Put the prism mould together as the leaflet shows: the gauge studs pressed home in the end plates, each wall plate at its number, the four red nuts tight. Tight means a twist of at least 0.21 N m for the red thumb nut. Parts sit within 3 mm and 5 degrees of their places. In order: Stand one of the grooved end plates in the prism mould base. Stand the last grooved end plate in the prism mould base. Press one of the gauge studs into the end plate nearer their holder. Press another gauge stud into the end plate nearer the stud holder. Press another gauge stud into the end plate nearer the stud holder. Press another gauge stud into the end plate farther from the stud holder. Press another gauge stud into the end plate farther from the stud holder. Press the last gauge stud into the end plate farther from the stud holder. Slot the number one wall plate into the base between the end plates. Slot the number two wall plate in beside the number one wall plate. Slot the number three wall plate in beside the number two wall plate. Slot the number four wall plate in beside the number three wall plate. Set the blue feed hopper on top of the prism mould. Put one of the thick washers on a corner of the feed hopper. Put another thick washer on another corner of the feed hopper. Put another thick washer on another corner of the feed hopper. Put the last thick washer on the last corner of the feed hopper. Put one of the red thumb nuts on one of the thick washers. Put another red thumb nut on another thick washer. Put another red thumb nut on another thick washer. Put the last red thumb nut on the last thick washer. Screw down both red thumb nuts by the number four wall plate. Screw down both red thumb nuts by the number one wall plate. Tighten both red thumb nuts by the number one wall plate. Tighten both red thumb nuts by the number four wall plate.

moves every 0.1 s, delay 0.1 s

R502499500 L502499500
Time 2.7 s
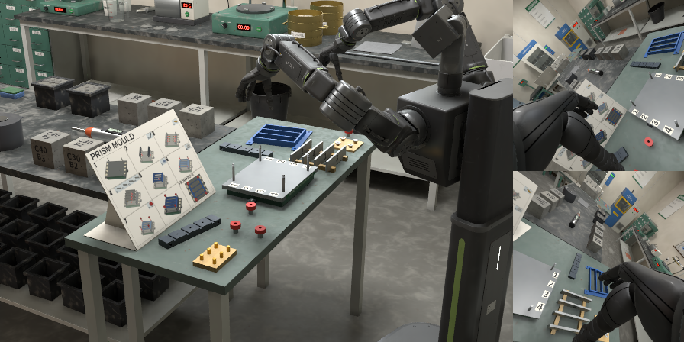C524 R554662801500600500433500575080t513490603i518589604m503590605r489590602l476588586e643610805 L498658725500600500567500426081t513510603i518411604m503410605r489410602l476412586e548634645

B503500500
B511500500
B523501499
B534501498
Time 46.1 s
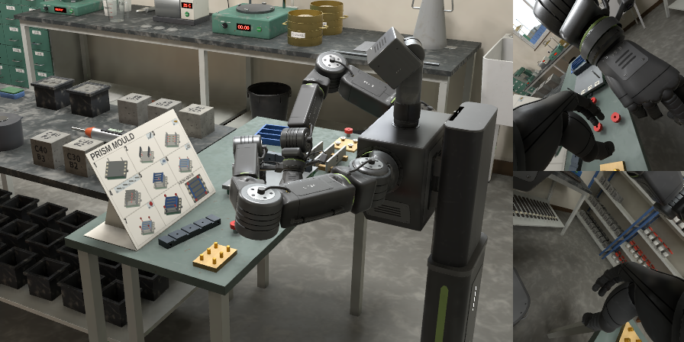C524 R521719670499600499484499401034t513515605i520562606m506562605r492534556l482533550e551646756 L497703674498600499485499401034t513484604i519437605m505438605r491466555l482468550e497666578

L502473500
hold
hold
L501498501
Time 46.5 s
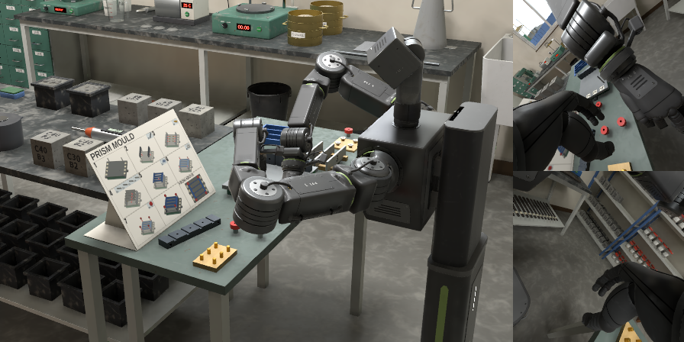C524 R521719670499600499484499401034t513515605i520562606m506562605r492534556l482533550e551646756 L497696674498600499485499401034t513484604i519437605m505438605r491466555l482468550e497664579

hold
hold
L502489500
L502476500
L502458500
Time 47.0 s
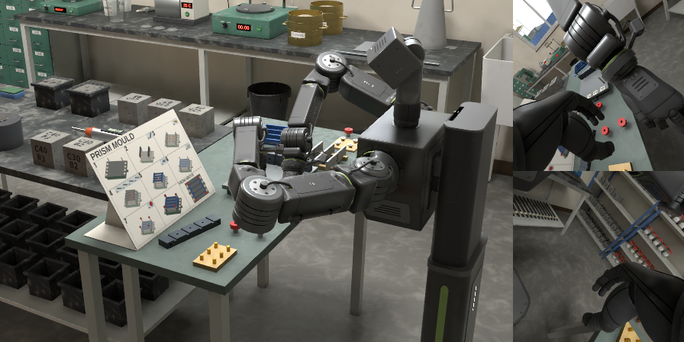C524 R521719670499600499484499401034t513515605i520562606m506562605r492534556l482533550e551646756 L497693674498600499485499401034t513484604i519437605m505438605r491466555l482468550e497663579

L501447501e498478510
L502447501e500474509
L502456501e502475506
L502472500
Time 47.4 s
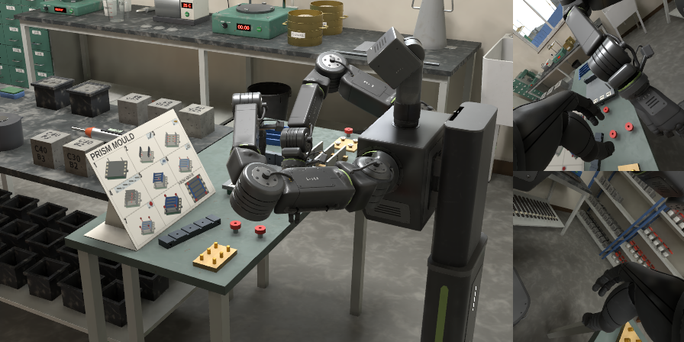C524 R521719670499600499484499401034t513515605i520562606m506562605r492534556l482533550e551646756 L497677674498600499485499401034t513484604i519437605m505438605r491466555l482468550e497656582

hold
hold
hold
hold
hold
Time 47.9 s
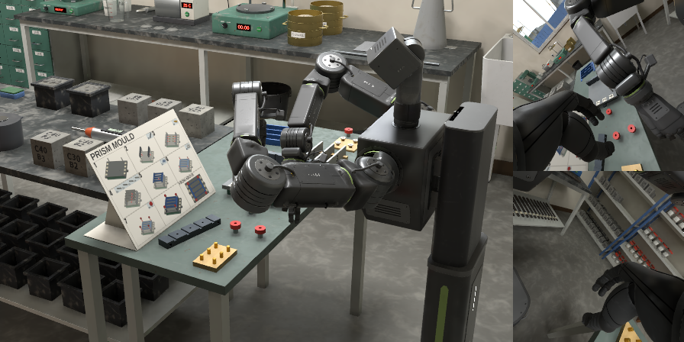C524 R521719670499600499484499401034t513515605i520562606m506562605r492534556l482533550e551646756 L497673674498600499485499401034t513484604i519437605m505438605r491466555l482468550e497654582

L502499502501501499500
L503497506504504498500
L505494512508508496500
L506490519513512493500e496501506
L504484526520515491500e495502507
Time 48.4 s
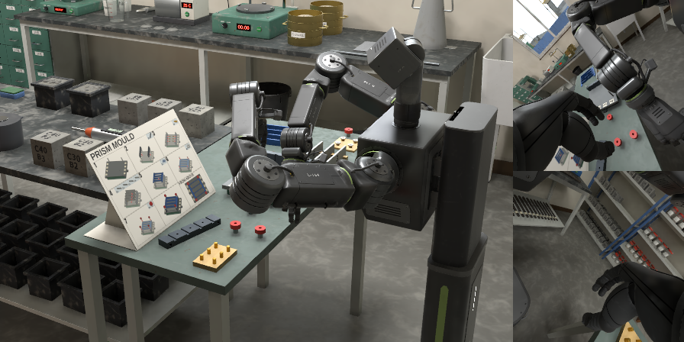C524 R521719670499600499484499401034t513515605i520562606m506562605r492534556l482533550e551646756 L498672677503600507477507403034t513484604i519437605m505438605r491466555l482468550e496654583

L500477533527516490500e493504510
L493469540535514489500e492506511
L481460546542508490500e490509514
L463451550548498490500e489509517
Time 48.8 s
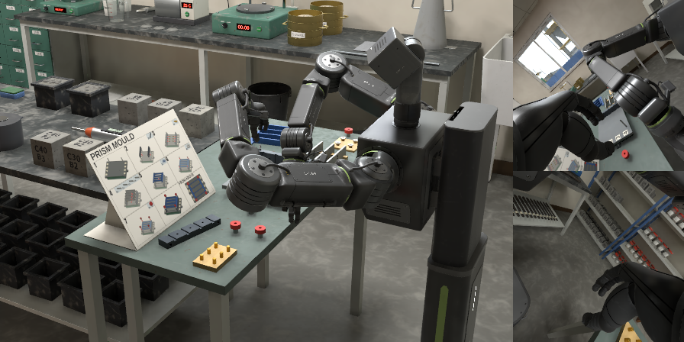C524 R521719670499600499484499401034t513515605i520562606m506562605r492534556l482533550e551646756 L497662691518590539465543417034t513484604i519437605m505438605r491466555l482468550e494656587

L441445550551486492500e489509518
L416445546549472492500e488510521
L392455537542458492500e488510523
L372474525531447491500e488511525
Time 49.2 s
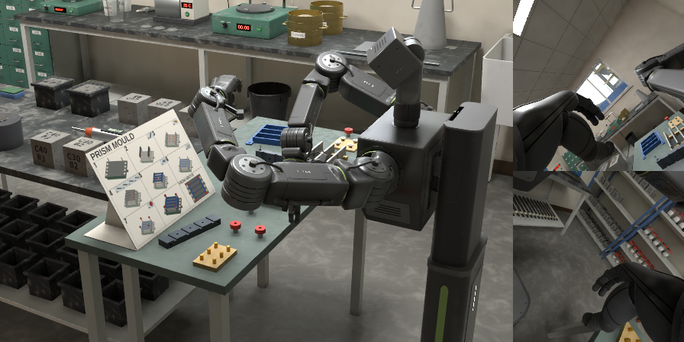C524 R521719670499600499484499401034t513515605i520562606m506562605r492534556l482533550e551646756 L472643708510554583486584447034t513484604i519437605m505438605r491466555l482468550e490658594

L361501510516440489500e488512527
L362529496501438484500e488514529
L375550485487442478500e489513532
L400565479477450471500e489512536
